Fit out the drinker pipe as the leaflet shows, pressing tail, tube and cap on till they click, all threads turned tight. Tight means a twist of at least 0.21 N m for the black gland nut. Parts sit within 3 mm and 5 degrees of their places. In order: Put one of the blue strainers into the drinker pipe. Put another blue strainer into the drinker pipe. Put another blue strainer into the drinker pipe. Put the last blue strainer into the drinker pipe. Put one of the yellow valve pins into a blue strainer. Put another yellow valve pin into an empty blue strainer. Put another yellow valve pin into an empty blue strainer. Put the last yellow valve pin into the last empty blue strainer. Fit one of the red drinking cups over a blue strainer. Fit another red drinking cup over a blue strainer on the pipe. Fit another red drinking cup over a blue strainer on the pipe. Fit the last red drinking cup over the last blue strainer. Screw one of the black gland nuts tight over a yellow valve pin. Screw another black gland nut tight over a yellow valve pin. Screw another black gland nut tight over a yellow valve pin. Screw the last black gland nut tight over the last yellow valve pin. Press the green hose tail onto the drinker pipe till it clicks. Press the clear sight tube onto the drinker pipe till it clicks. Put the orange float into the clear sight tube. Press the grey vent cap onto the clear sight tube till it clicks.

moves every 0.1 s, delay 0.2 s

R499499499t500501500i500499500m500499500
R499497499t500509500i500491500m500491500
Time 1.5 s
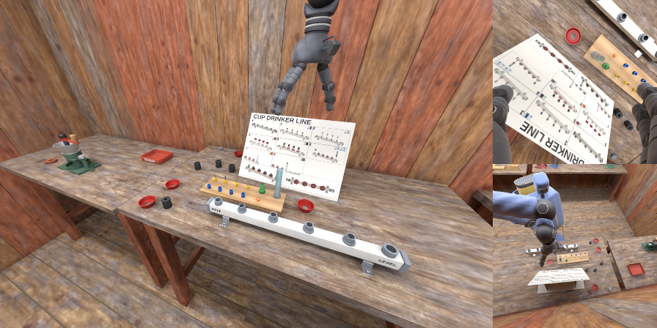C530 R542528385500600500403500475152t500408677i515590678m485590678e615448301

R499495498t500512500i500488500m500488500
R499494498t500511499i500489499m500489499
Rt500508499i500490499m500490499
Rt500507500i500489500m500489500
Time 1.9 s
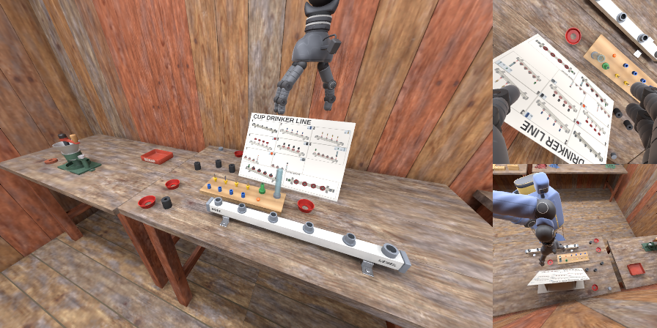C530 R542527385500600500403500475139t500418677i515580679m485580679e615448301

Rt500506500i500488500m500488500
Rt500506500i500488500m500488500
Rt500507500i500488500m500488500
Rt500508500i500488500m500488500
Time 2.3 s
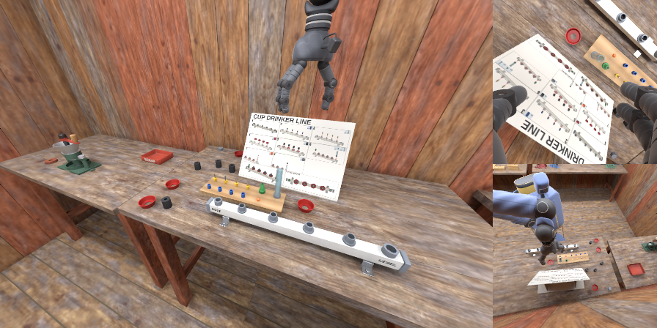C530 R542527385500600500403500475114t500428677i515564678m485564678e615448300

R498498497t500508500i500488500m500488500
Rt500509500i500488500m500488500
Rt500509500i500488500m500488500
R499498498t500510500i500488500m500488500
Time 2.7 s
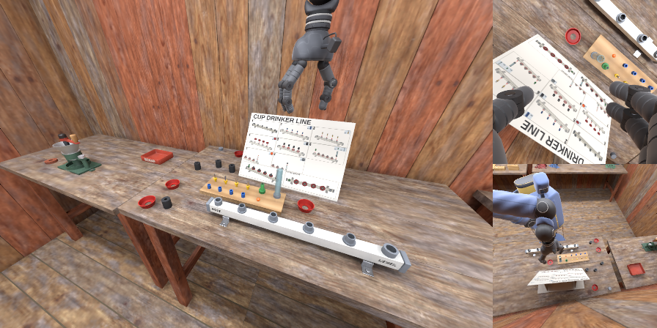C530 R542527385500600500403500475093t500436677i515552678m485552678e615448300

Rt500510500i500488500m500488500
Rt500510500i500488500m500488500
R499497499t500512500i500488500m500488500
R499491499t500512500i500489500m500489500e504496504
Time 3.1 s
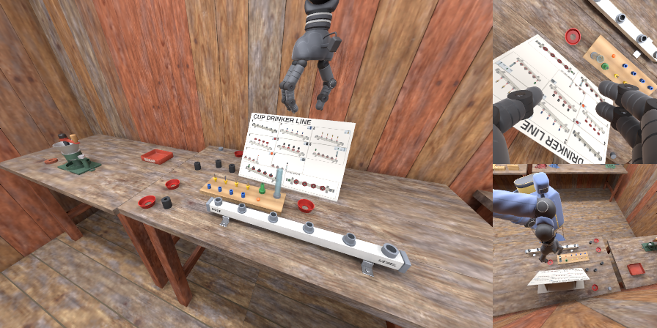C530 R542527385500600500403500475067t500448677i515538678m485538678e615448300

R499483498t500512500i500495500m500495500e504488504
R499477498t500512500i500496500m500496500e502481502
R499476498t500512500e500479501
R499477499t500506498i500494498m500494498e501480502
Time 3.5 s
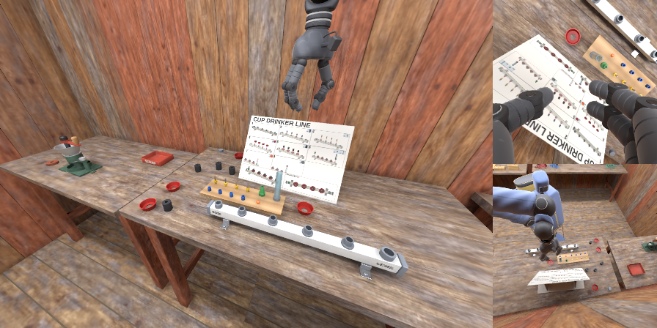C530 R542526385499600500403500475042t500462677i515527678m485527678e615449301

R499484499t500502500i500499500m500499500e504485503
Rt500505499i500497499m500497499
R500498499t500517495i500489497m500489497
Rt500502501i500501501m500501501
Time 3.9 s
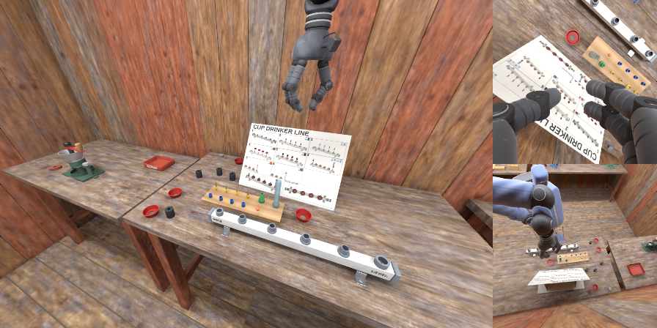C530 R542527385499600500403500475030t500471676i515524677m485524677e615448301

Rt500504499i500497500m500497500
Rt500493503i500507502m500507502
R499498498
R499496498
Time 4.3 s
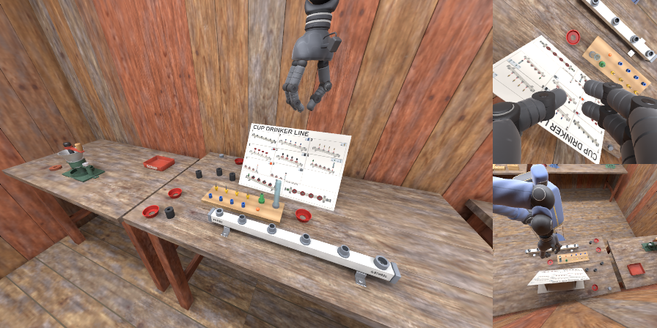C530 R542527385500600500403500475019t500478675i515520677m485520677e615448301

R499493498e502497502
R499490498e503493502
R499487499e503489502
R499485499e502487502
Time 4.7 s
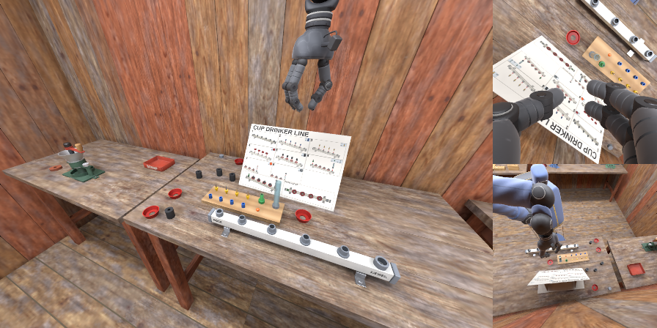C530 R542526385500600500403500475027t500474677i515524678m485524678e615449300

R499481499e502483502
R499478498e502481502
R499474498e501479501
R499472498e499478500
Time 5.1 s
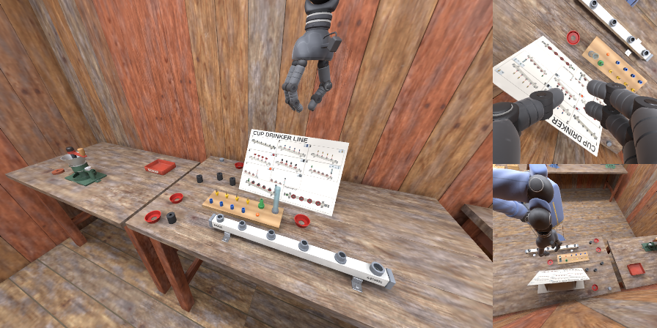C530 R542526385499600500403500475028t500474677i515524678m485524678e615449301

R499473499e498478500
R498476499e500480501
R499479499e502481502
R499477498e502480501
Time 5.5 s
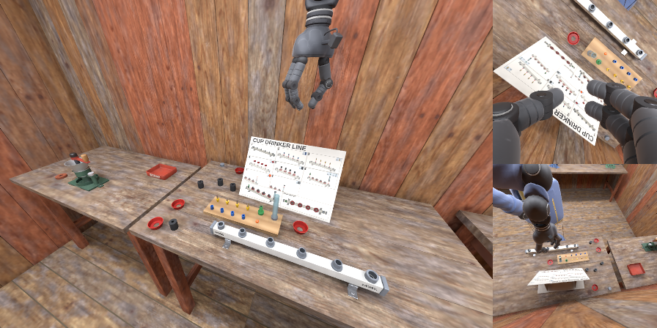C530 R542525385500600500403500475028t500474677i515524678m485524678e614448300

R499477498e501480501
R499478498e502481502
R499478498e502481502
R499477499e501480501
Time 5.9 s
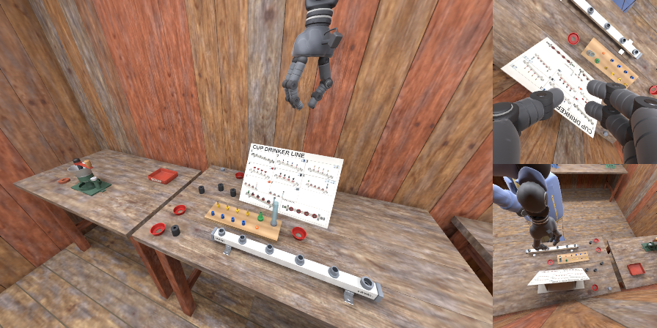C530 R542525385499600500403500475028t500474677i515524678m485524678e614448300

R499478499e501480501
R499479498e502481502
R499477498e502481502
R499477498e502481502
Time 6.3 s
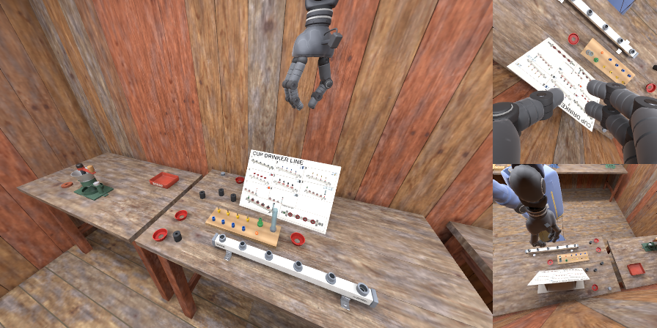C530 R542525385500600500403500475028t500474677i515524678m485524678e614448300

R498478498e502481502
R498479498e502481502
R499477499e501480501
R499477499e501480501
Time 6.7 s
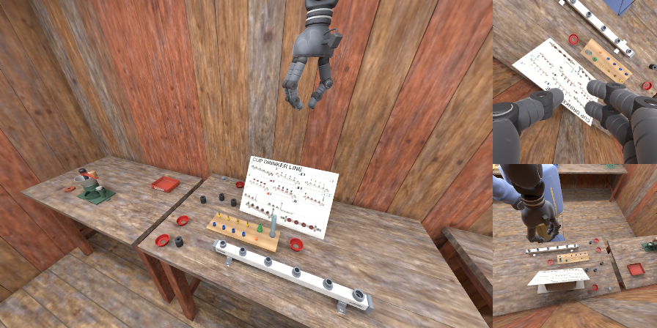C530 R542525385499600500403500475028t500474677i515524678m485524678e614449300

R499478498e502481502
R499479498e503482502
R499477498e501480501
R499477498e501480502
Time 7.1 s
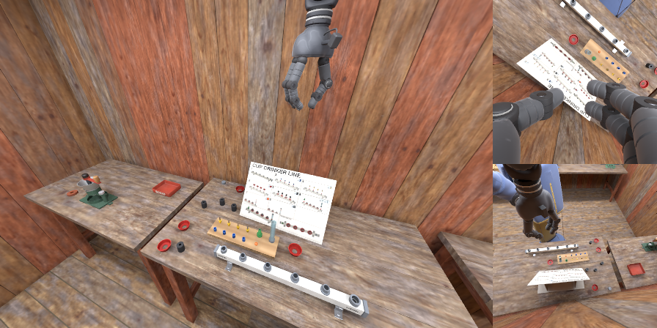C530 R542525385500600500403500475028t500474677i515524678m485524678e614448300

R498478498e502481502
R499478498e502481502
R499478498e502481502
R499477498e502480502
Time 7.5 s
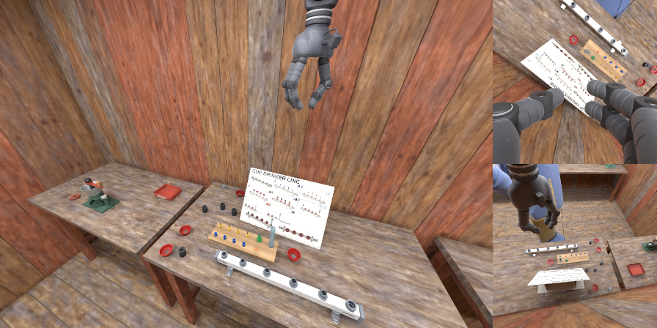C530 R542525385499600500403500475028t500474677i515524678m485524678e614448300

R499477498e502480502
R499477498e502480502
R498477498e501480502
R498477499e501480502
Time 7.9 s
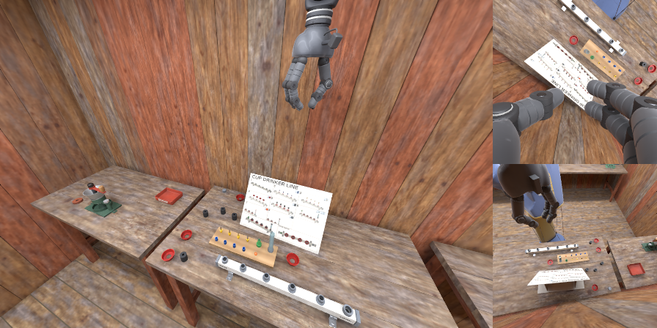C530 R542525385499600500403500475028t500474677i515524678m485524678e614449300

R499477499e501480502
R499478498e502480502
R499477498e502480501
R499476498e501480501
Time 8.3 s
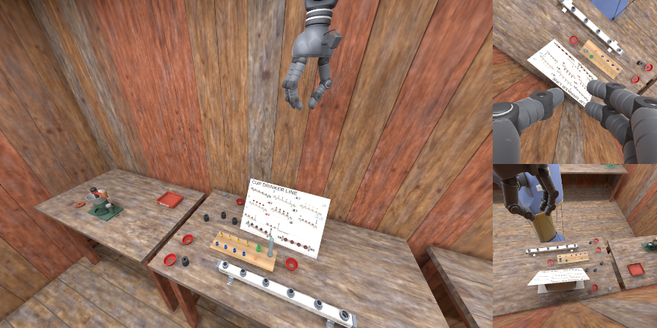C530 R542525385500600500403500475028t500474677i515524678m485524678e614449300

R499477498e502481502
R498478498e502481502
R498480498e503481503
R499482498e505482504
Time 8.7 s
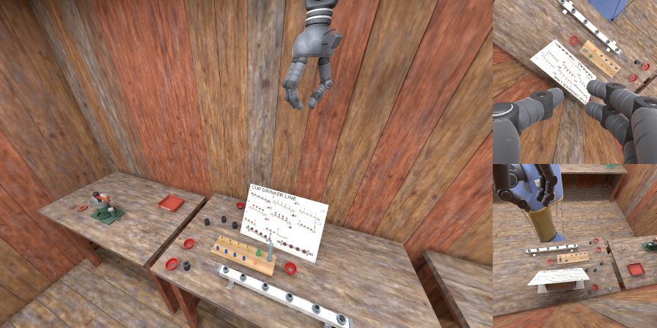C530 R542525385499600500403500475028t500474677i515524678m485524678e614447300

R499485498e505486504
R499489498e503491502
R499492498e501495501
hold
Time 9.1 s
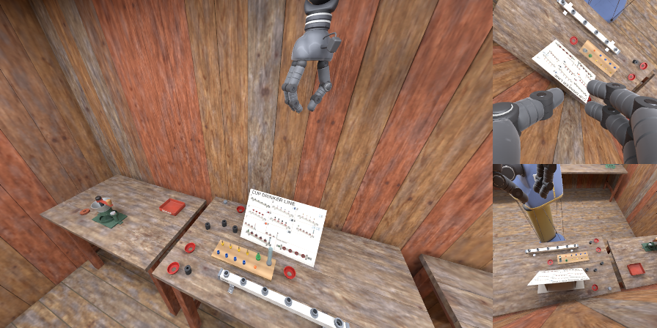C530 R542527385499600500403500475028t500474677i515524678m485524678e615448301

hold
hold
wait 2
B501505498
B503512495
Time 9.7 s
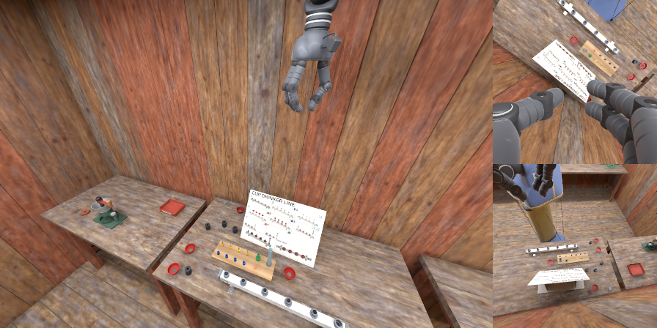C530 R542527385499600500403500475028t500474677i515524678m485524678e615448300

B504519492
B505525489
B507533487
B509539484
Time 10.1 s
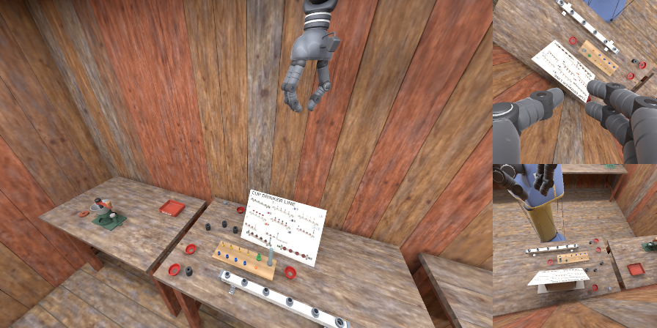C530 R541527385499600500403499475028t500474677i515524678m485524678e613448300

B511545481
B512551479
B513556477
B514560475
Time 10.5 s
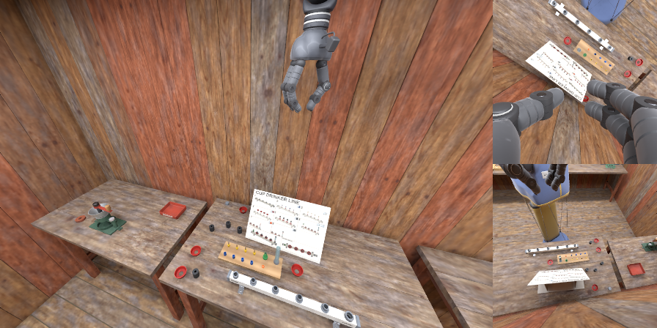C530 R541526385499600500403500475028t500474677i515524678m485524678e613448301

B515564473
B516567472
B516569471
B516571470
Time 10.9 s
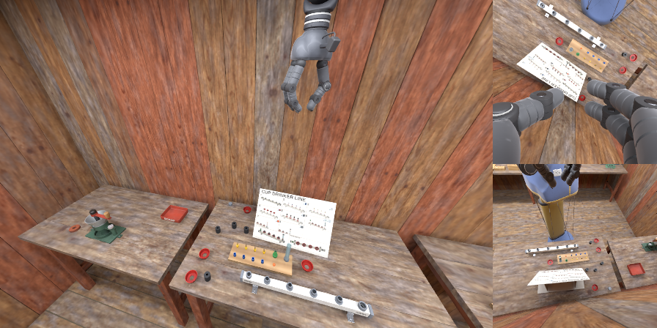C530 R541527385499600500403499475028t500474677i515524678m485524678e611448299

B517572470
B517571471
B517570471
B516568471
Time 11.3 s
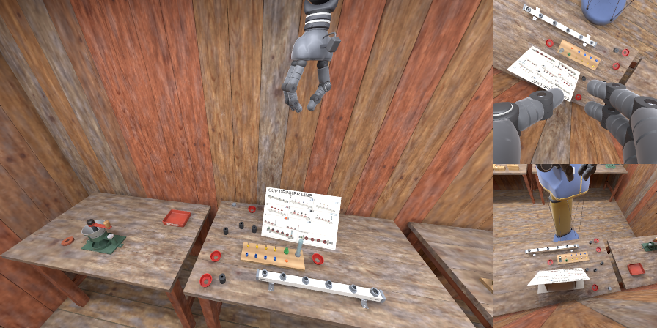C530 R541526385499600500403500475028t500474677i515524678m485524678e615448301

B516567472
B515564473
B514560475
B513556477
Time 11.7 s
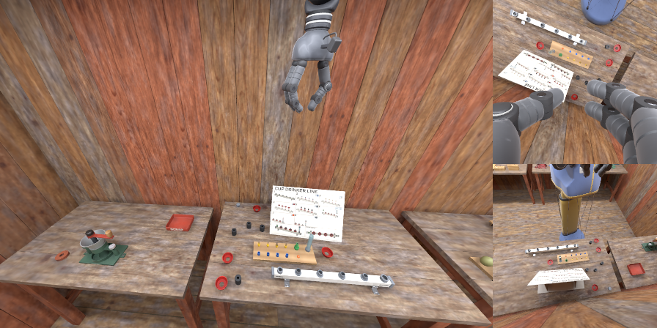C530 R542527385499600500403499475028t500474677i515524678m485524678e615448301

B512551479
B510545481
B509539484
B507533487
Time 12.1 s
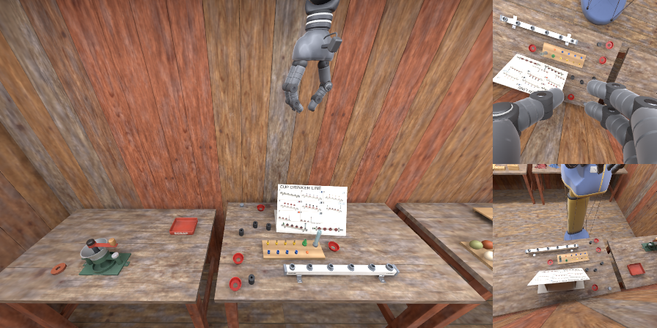C530 R542526385500600500403500475028t500474677i515524678m485524678e616448301

B506526489
B504518492
B503511495
hold
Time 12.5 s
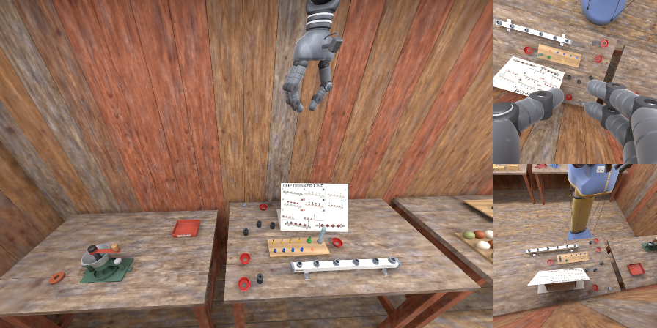C530 R543526385500600500403500475028t500474677i515524678m485524678e616448300

hold
hold
hold
hold
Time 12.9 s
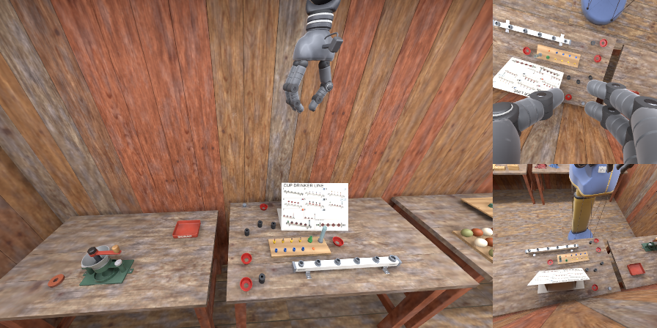C530 R543527385499600500403500475028t500474677i515524678m485524678e616448300

hold
hold
hold
hold
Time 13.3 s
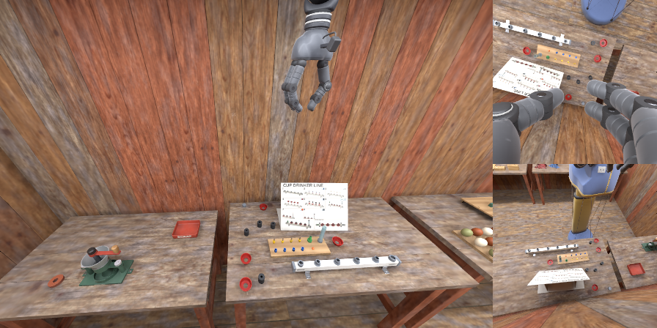C530 R541526385500600500403500475028t500474677i515524678m485524678e615448300

hold
hold
R499498498
R500498498
